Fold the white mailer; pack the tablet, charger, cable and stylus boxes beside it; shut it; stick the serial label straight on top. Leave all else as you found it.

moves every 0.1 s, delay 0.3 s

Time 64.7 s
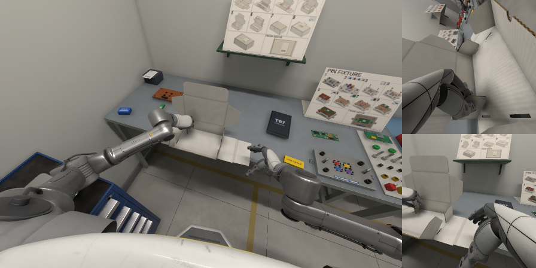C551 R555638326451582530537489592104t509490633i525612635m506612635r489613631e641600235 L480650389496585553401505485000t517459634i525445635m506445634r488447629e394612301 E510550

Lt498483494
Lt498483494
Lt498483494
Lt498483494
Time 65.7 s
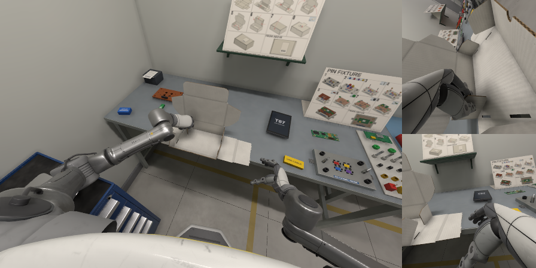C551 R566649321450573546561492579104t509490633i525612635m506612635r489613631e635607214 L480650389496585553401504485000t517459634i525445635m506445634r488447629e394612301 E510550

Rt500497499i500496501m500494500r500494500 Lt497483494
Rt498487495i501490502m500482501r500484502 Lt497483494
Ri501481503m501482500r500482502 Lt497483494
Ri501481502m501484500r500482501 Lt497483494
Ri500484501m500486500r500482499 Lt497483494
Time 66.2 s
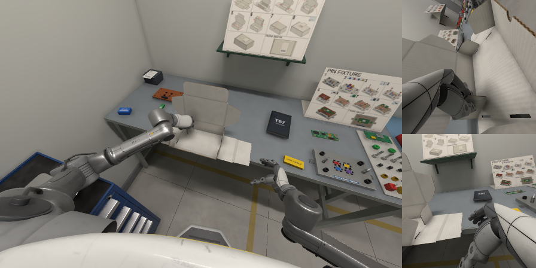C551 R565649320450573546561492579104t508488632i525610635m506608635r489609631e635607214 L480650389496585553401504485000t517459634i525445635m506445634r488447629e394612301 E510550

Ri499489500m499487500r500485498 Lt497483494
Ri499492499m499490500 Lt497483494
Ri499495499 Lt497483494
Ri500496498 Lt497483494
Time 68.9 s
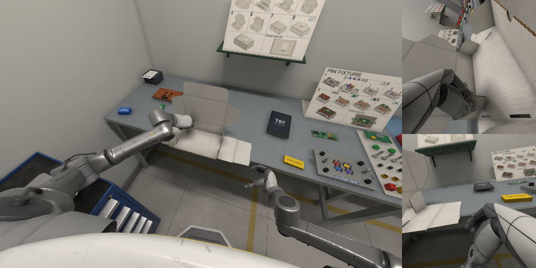C551 R564667326450573547562492578085t507477628i525578635m506578636r489578631e637606230 L480650389495585553401504485000t517459634i525445635m506445634r488447629e394612301 E510550

Lt497483494
Lt497483494
Lt497483494
R500500500 Lt497483494
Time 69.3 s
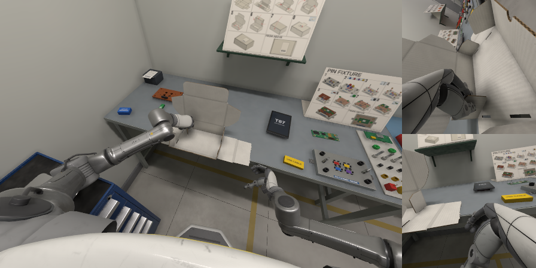C551 R564667325450573547562492578085t507477628i525578635m506578636r489578631e639602236 L480650389495585553401504485000t517459634i525445635m506445634r489447629e394612301 E510550

Re497497501 L499504500t497483494e503497499
Re495494501 Lt497483494e504493497
R499500499e494493500 Lt497483494e505491496
Re493493500 Lt497483494e506491496
Re493492500 Lt497483494e506490496
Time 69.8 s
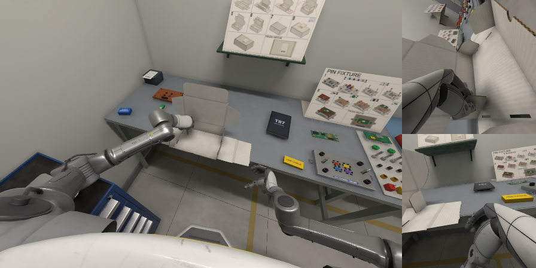C551 R565669326450573546562492578085t507477628i525578635m506578636r489578631e639603236 L480651389495585553401504485000t517459634i525445635m506445634r489447629e394614301 E510550

Re493491500 Lt497483494e505489496
Re494492500 Lt497483494e505490497
R499499500e495494501 Lt497483494m500504497e504493498
Re497496501 L498503500t498483494
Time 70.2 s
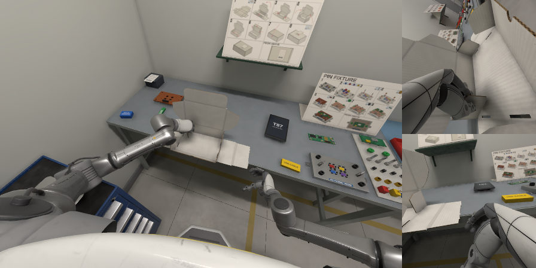C551 R565677326450573547562492578085t507477628i525578635m506578636r489578631e637607236 L480659389496585553401504485000t517459634i525445635m506446634r489447629e396616299 E510550

Lt498483494
Lt498483494m499504498
Lt498483494
Lt498483494
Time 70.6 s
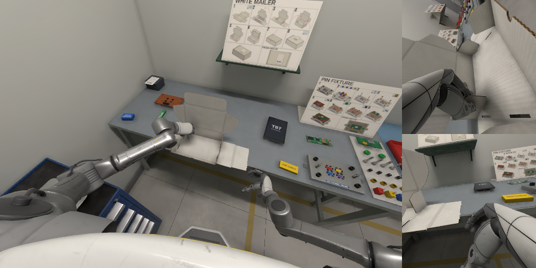C551 R564681326450573546562492578085t507477628i525578635m506578636r489578631e634609235 L480664389495585553401504485000t517459634i525445635m507445633r489447629e397617298 E510550

Lt498483494
Lt498483494
R500499499 Lt498483494e494489509
Lt498483494e487478517
Lt498483494e487473520
Lt498483494e489473520
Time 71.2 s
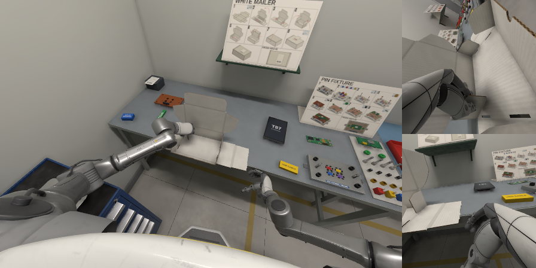C551 R564681326450573546562492578085t507477628i525578635m506578636r489578631e634609235 L480663389496585553401504485000t517459634i525445635m506446633r489447629e397617298 E510550

Lt498483494e491473520
Lt498483494e495480515
Lt498483494
Lt498483494
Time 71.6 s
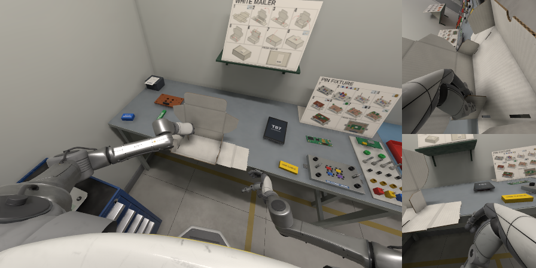C551 R565681325450573546562492578085t507477628i525578635m506578636r489578631e635609235 L480664389495584553401504484000t517459634i525445635m506446633r489447629e392607305 E510550

Lt498483494
Lt498483494
R499499500t500501501 Lt498483494r499504498
R489501507e490512501 Lt498483494
R477503515e478526499 Lt498483494
R481490512502500502500t500497499e481522489 Lt497483494
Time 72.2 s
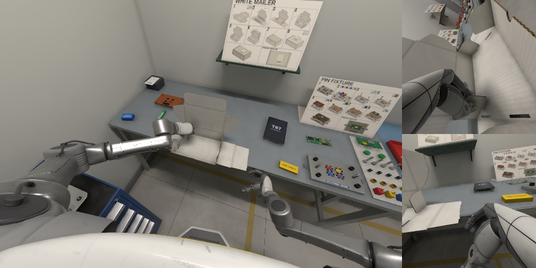C551 R565681325450573546562492578085t507477628i525578635m506578636r489578631e634609235 L480664389495585553401504485000t517459634i525445635m506446633r489447629e390602309 E510550

R492471504505500504500t500499500e492510477 Lt497483494
R496459501506497507500e499502473 Lt497483494
R493456502504493509500e502499478 Lt497483494
R488457506503491508500i500499500e506494494 Lt497483494m500503499
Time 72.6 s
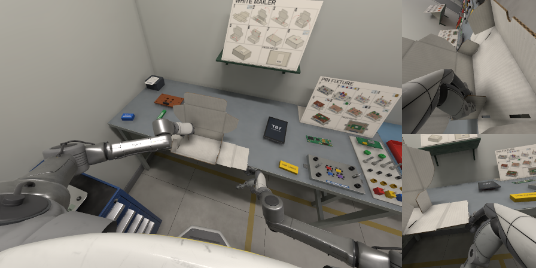C551 R558680330449572547562492578084t507478628i525578635m506578636r489578631e629616233 L480663389496585553401504485000t517459634i525445635m506446633r488448629e390601308 E510550

R483460509503489506500e511488511 Lt497483494r501503498
R478464512503486504500e514483527 Lt497483494i498512495
R474469513502485501500 Lt497483494
R473479509507493497500i500502500 Lt497483494
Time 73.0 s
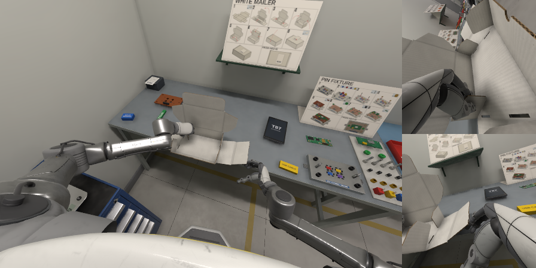C551 R554662332437563546555494583084t507478628i525577635m506578636r489578631e630615226 L480663389495585553401504485000t517459634i525445635m506446633r488448629e390601309 E510550

R475490503515505494500i500503500 Lt497483494i497511496
R475495499520511493500i501504501e455546480 Lt497483494
R474497498521513493500e450544481 Lt497483494
R474499500521512492500i501500500e450538487 Lt497483494i496510495r500503498
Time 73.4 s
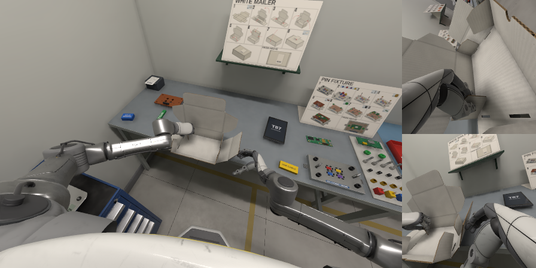C551 R543649336430560538541489591084t507478628i525577635m506578636r489578631e632611236 L480664389496585553401504485000t517459634i526445635m506446634r489448628e390602308 E510550

R475502502522511490500i501497499e455530496 Lt497483494
R475503502523510488500i500496499e460523506 Lt497483494
R475503502523510488500i500494499e463518513 Lt497483494i498512495r500503498
R479501512511511488500i499494499e460516513 Lt497483494
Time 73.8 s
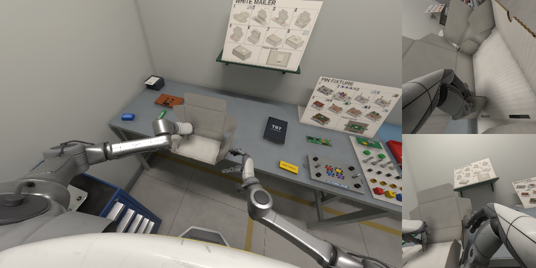C551 R534647338446551567552458575085t507478628i525580636m506578636r489578631e613629229 L480663389496585553401505485000t517460634i526445635m506446634r489447629e390602309 E510550

R485497526497513488500i498496500 Lt497483494r500502499
R492495534486511487500i498500500 Lt497483494i497510495
R495495535480506487500t500503501i499505501 Lt497483494
R492497527481498486500i501507501e478503521 Lt497483494
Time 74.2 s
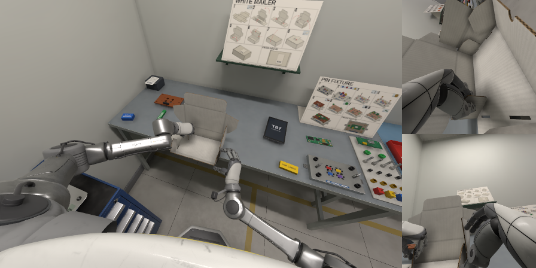C551 R525647341467538586552430550083t507477628i525574635m506578636r489578631e595638232 L480664389495585553401504485000t517460634i526445635m506446634r489447628e390602309 E510550

R487500518482491483500t500502501i503507501e493498527 Lt497483494
R484503515480489481500t500502501i503505501e496495534 Lt497483494i496511496
R482506516476489481500i502500500e494491544 Lt497483494
R483510515472490482500e495485555 Lt497483494i497512495
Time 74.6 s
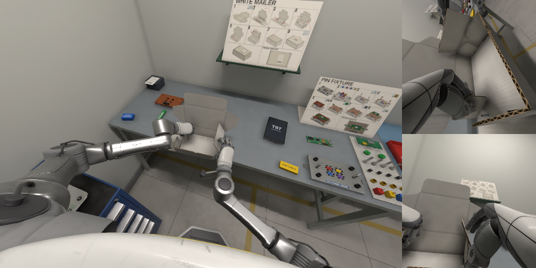C551 R522647355484563576542434563084t507478628i523578636m506578636r489578631e580642239 L480664389496585553401505485000t517459634i526445635m506446634r489447628e390602309 E510550

R486513514470491484500e490482557 Lt497483494i498513494
R491509508479494489500e489487538 Lt497483494
R497502502492498496500m501500500e495495515 Lt497483494i497511495
R500499499t500502501m501499500 Lt497483494m500503498
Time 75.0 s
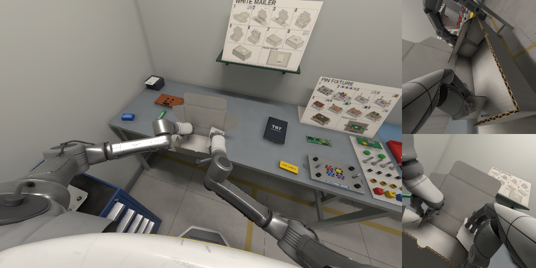C551 R515651361495588548513453587086t507478628i526582636m506578636r489578631e578638258 L480664389496585553401505485000t517459634i524445635m506446634r489447628e390602309 E510550

Rm502498500 Lt497483494
Rt500502501 Lt497483494
Rm500497500 Lt497483494i497512495
R500501500499501500500m499497499 Lt497483494
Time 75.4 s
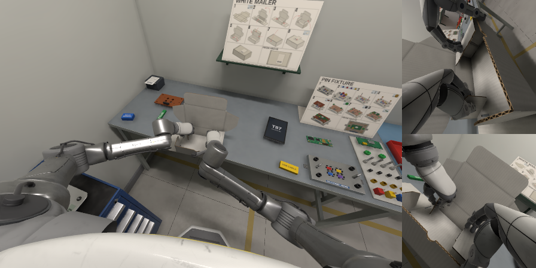C551 R513653362502595530505470595085t507479629i526581636m507579635r489578631e576635267 L480664389496585553401505484000t517460634i525445635m506446634r489447628e390602308 E510550

R495506506491511498500m498497499 Lt497483494
R490512512480523497500 Lt497483494
R489514509475518496500t500502501m498500500e448483534 Lt497483494
R493514502474505496500e477479535 Lt497483494
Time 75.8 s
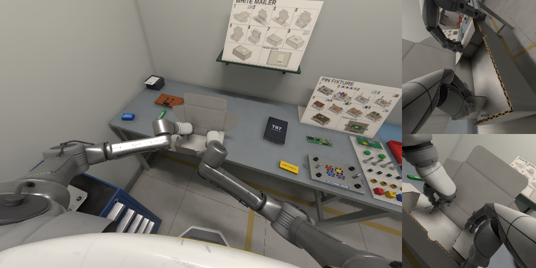C551 R513653362502595530506470595084t507479629i526581636m507577635r489578631e575635267 L480664389496585553401505485000t517459634i525445635m506446633r489447628e390602308 E510550

R502513497475497497500t500499499m501503501r500500501e493481529 Lt497483494r500502499
R508512494478495498500t500501500e496487520 Lt497483494
R511510492482494499500r500499501 Lt497483494
R513507492485494500500 Lt497483494
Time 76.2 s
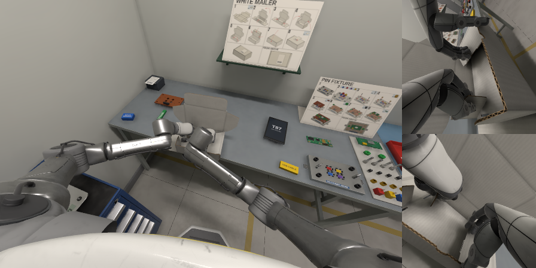C551 R510660364511599495525502597082t507480629i526581636m505575635r489578631e558629280 L481664389496585553401505485000t517459634i525445635m506445634r489447628e391602308 E510550

R513503494484489498500r499498500e512485519 Lt497483494r500501499
R511499497481482496500e519471534 Lt497483494
R510496499488475492500r499498499e529467536 Lt497483494
R510496497500470490500r499500499e534475524 Lt497483494
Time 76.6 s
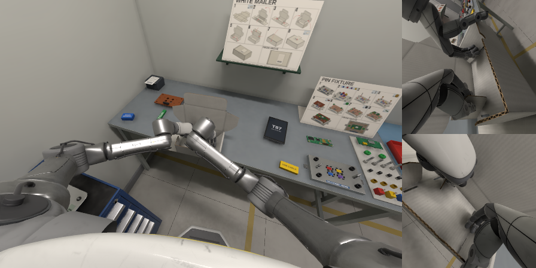C551 R514664360515593468517529594083t508481629i526581636m506578635r489579632e558625286 L481663388496585553401505485000t517459634i525445635m506446633r489447628e390601308 E510550

R509498496507471492500r499502499e531488508 Lt497483494
R508500497509476495500r499503500 Lt497483494
R508500499510480496500r499504501 Lt497483494r500501500
R509500500511480496500t500501501r500502501 Lt497483494
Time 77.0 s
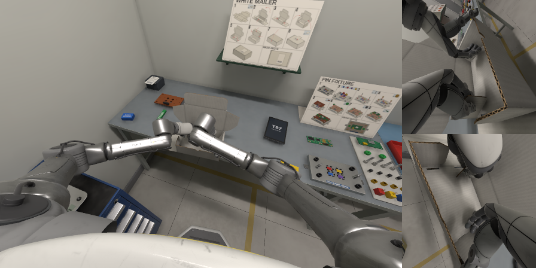C551 R518663359540584464488544589083t508481629i526581636m506578635r489577631e570613298 L481664388496585553401505485000t517459634i525445635m506445633r489446628e390601308 E510550

R509501501512480497500t500503501r501500501 Lt497483494
R510501503513480497500t500502501r501497501 Lt497483494r500502499
R511502504514479497500t500501500r501496500 Lt497483494
R512503504514479498500t500500499m500499500r500498500 Lt497483494
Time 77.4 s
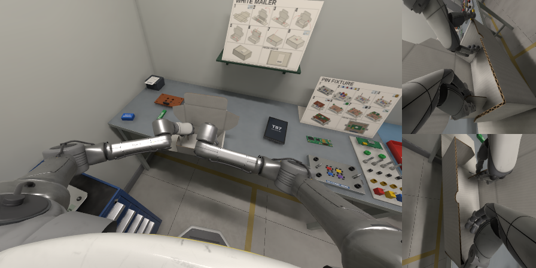C551 R522663360554584493461532586084t507480629i526581636m506578635r488580631e581612297 L480664389496585553401505485000t517459634i525445635m506445633r489446629e390602308 E510550

R514502507517474498500t500498499e540490489 Lt497483494
R517501511520467497500t500501501m499498500r500501500 Lt497483494
R517501511519467497500t500503502m499497499 Lt497483494
R514502509516471499500t500500501m499496499 Lt497483494
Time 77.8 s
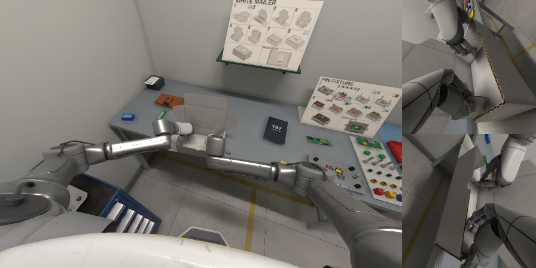C551 R526663363555579527437519575083t508480629i526581636m507578635r489577632e593611293 L480664389496585553401505485000t517459634i525445635m506445633r489446628e390602308 E510550

R508502505510482500500t500497499i500498500m500497499 Lt497483494m500503499
R504501500504493500500t500497499i499497500 Lt497483494
R501500499501498500500t500498499i499496499m501500500 Lt497483494
Rt500498499m502502500 Lt497483494
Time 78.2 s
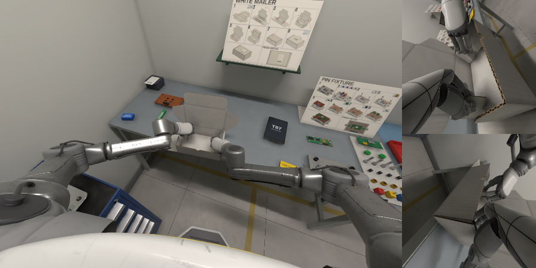C551 R531663370536564568410506542082t508481630i526582636m506576635r489578632e610606286 L480664389496585553401505485000t517459634i525445635m506445633r489446628e390601308 E510550

Rt500498499m502503501 Lt497483494
Ri500497500m501504502 Lt497483494
Rt500499500m499501501 Lt497483494
Rm499499500 Lt497483494r500501500
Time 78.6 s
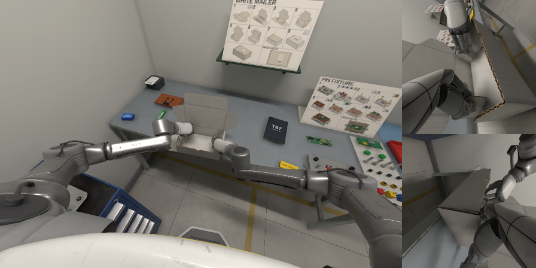C551 R532663370532561572407505537084t507479629i526581635m507577635r489578632e613606285 L480664389496585553401505485000t517459634i525445635m506445634r489446628e390601308 E510550

R505499506500497500500m499498499 Lt497483494
R511499515500493500500t500498499 Lt497483494
R510500513500494500500 Lt497483494r500502499
R505500505500497500500 Lt497483494
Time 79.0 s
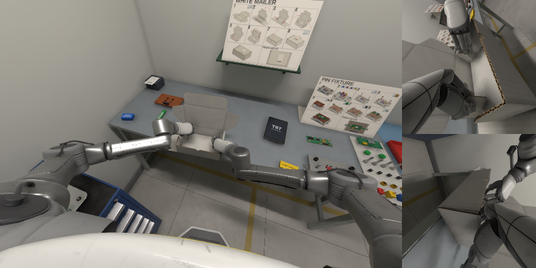C551 R532663371531561573407504536085t507479629i526581636m507579636r489578632e613605285 L480663389496585553401505485000t517459634i525445635m506445634r489446629e390601308 E510550

Rt500501501 L500502500t497483494
Lt497483494
Lt497483494
Rt501507503i499502500m500496500r500496500 Lt497483494
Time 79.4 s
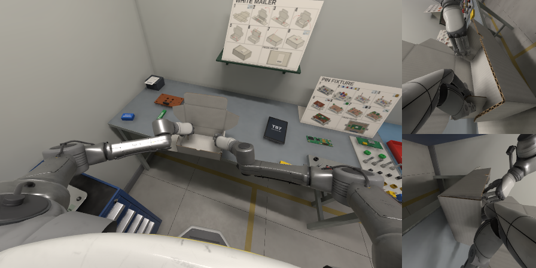C551 R535663375526561575404504529086t507477628i526581636m507578635r489578632e614603286 L480664389496585553401505485000t517459634i525445635m506445634r489446629e390601308 E510550

Rt502512504m501497501r499497501 Lt497483494
Rt502517505m500498499r498493498 Lt497483494
Rt502515504i500497500m500500499r499493498 Lt497483494
Rt503517503i502497501m499501499r500493498 Lt497483494
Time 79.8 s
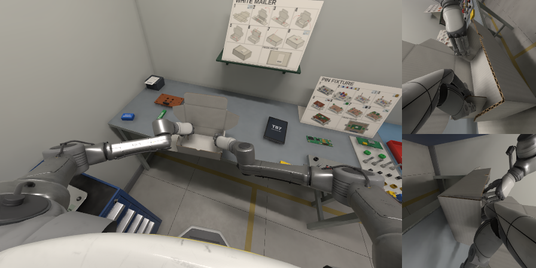C551 R535663375526561575404504529081t508483630i526583636m507577636r489576632e615603286 L480664389496585553401505485000t517459634i525445635m506445634r489446629e390601308 E510550

Rt503518502i501493499m500497501r500493498 Lt497483494
Rt503518501i501493499 Lt497483494
Rt503517500r500494498 Lt497483494
Rt503517499i500496499 Lt497483494
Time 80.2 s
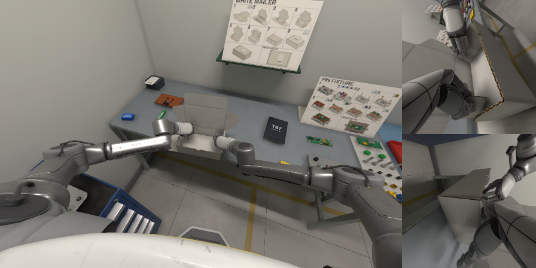C551 R535663375526561575404504529060t511504636i526582636m506578635r488570630e615603286 L480664389496585553401505485000t517459634i525445635m506445634r489446629e390601308 E510550

Rt503517498m500498500 Lt497483494
Rt503517496 Lt497483494
Rt503517496 Lt497483494
Rt503516495m500497500r501497499 Lt497483494
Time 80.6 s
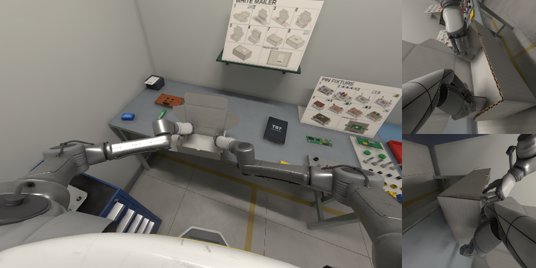C551 R535663375526561575404504529035t514527636i527579636m507576637r487568630e615603286 L480664389496585553401505485000t517460634i525445635m506445634r489446629e390601308 E510550

Rt500499500i501501500m500504500r500500499 Lt497483494m500504498
Rt498489502i501504500r500503499 Lt497483494
R502500499t498487502i500505500r500503499 Lt497483494
Rt498488502i499505500m500504500r500503499 Lt497483494
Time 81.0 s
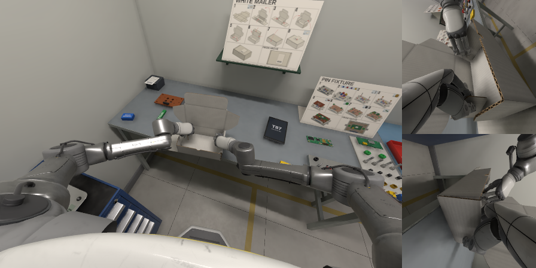C551 R535663375526561575404504529019t517543632i527580635m507576637r488568630e615603286 L480664389496585553401505485000t517460634i525445635m507445634r489446629e390601308 E510550

Rt498490501i499504500m500505500r500504500 Lt497483494
Rt499491500m500505500r500505500 Lt497483494
Ri500498500m500504500r500506501 Lt497483494r500501499
Rt500498500i500494500m500501500r499506501 Lt497483494
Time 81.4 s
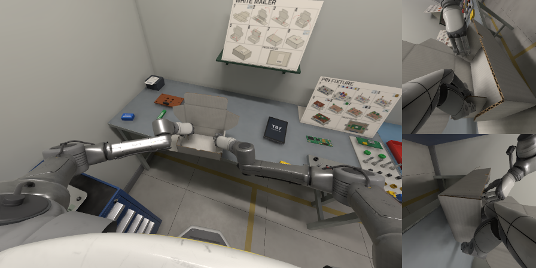C551 R535663375526561575404504529039t515529634i527587635m507582637r488572629e615603286 L480664389496585553401505485000t517460634i525445635m507445634r489446629e390601308 E510550

Ri501493500m500499500r499506501 Lt497483494
Ri501493499m500498500r500505500 Lt497483494
Ri501493499r500505500 Lt497483494r500501500
Ri501493499 Lt497483494
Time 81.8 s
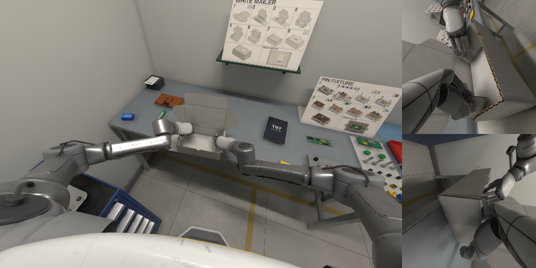C551 R535663375526561575404504529048t514522634i527587635m507586637r487580630e615603286 L480664389496585553401505485000t517460634i525445635m507445634r488445629e390601308 E510550

Ri500495500 Lt497483494m499504498
Ri499497500 Lt497483494r500502499
Ri497499501 Lt497483494
R500500499499500500500i498501501 Lt497483494
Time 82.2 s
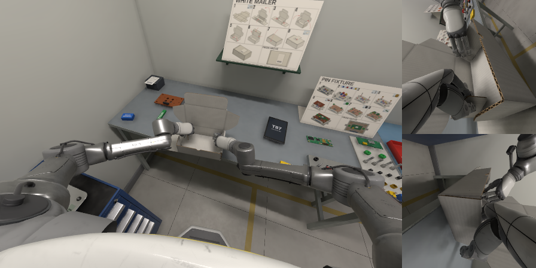C551 R535663375526561575405504529044t514523635i529583635m507584637r487586630e615603286 L480664389496585553401505485000t517459634i525445635m507445634r488445629e390601308 E510550

R499502497492500502500i498501500 Lt497483494
R498505494484500504500e502472522 Lt497483494
R498505494479499506500i501501499 Lt497483494
R498504495477499507500i503500499 Lt497483494
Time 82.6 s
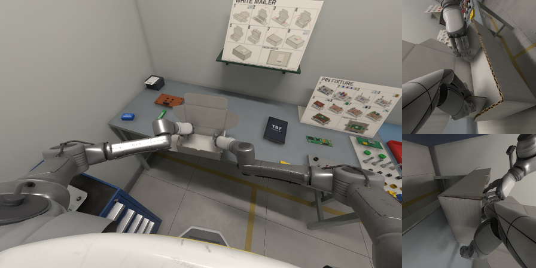C551 R535664375525563573404505529046t514523635i526585636m507584637r487586630e615602286 L480664389496585553401505485000t517460634i525445635m506445634r488445629e390601308 E510550

R498503496477499507500i502499499 Lt497483494r500501500
R498502496478499507500i502496500m500499500 Lt497483494
R497502496477499508500i501495500 Lt497483494
R496503495475499509500i500497501m500498500 Lt497483494r500502499
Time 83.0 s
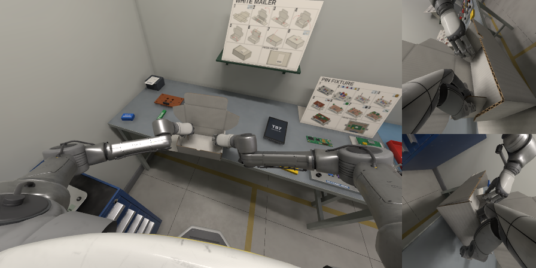C551 R533667371517586547404504526047t514523635i528587635m507584637r487586630e615584299 L480664389496585553401504485000t517460634i525445635m506445634r488445629e390602308 E510550

R498503496476499508500i499497501 Lt497483494
R501500500485500505500i497498501 Lt497483494
Ri497499500m501500500 Lt497483494
Ri498501499 Lt497483494
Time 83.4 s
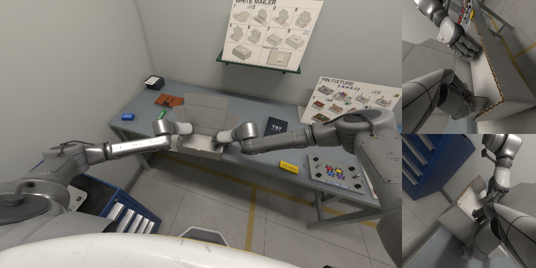C551 R531670368505598519403500524045t514523635i528584636m507583637r487586630e608568310 L480664389496585553401504485000t517460634i525445635m506445634r488446629e390602308 E510550

Ri499503499 Lt497483494
Ri501503499m499500499 Lt497483494
Ri502501500m499499500 Lt497483494
Ri502499500m498498499 Lt497483494
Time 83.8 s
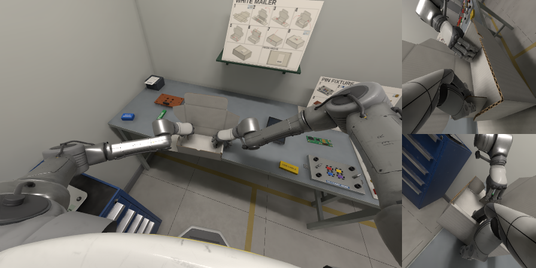C551 R531669369502599511403500524045t514523635i525585635m508584637r487586630e599556317 L480664388496585553401505485000t517460634i525445635m506445634r488446629e390602308 E510550

R500500497m499496500 Lt497483494
Rm499495500 Lt497483494
Rm501496500 Lt497483494
Rm502496500 Lt497483494
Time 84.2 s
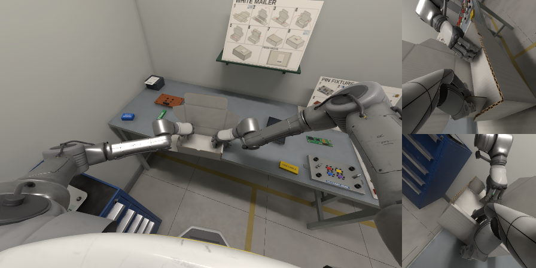C551 R531670368503599511403500524046t514523635i527586635m506584637r487586630e599556318 L480664388496585553401505485000t517460634i525445635m506445634r488446629e390602308 E510550

Rm502498500 Lt497483494
Rt501503500i497496500m500496498r502498502 Lt497483494
Rt501505500i497495500r502496502 Lt497483494
Ri498495500 Lt497483494
